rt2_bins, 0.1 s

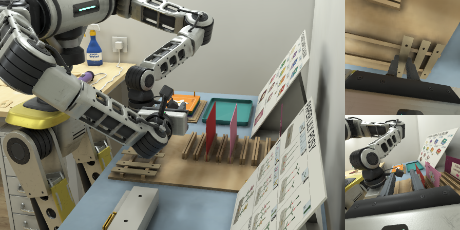R 391 -63 184, -20 98 -1, 98 20 0, 39. L 286 -36 29, 0 0 -100, 20 -98 0, 21. Base. Camera 853 -1041 585, -40 84 -36, 91 42 -1

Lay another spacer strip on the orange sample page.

0 128 128 128 128 128 128 164 126 143 132 128 128 128 255 128 128 128
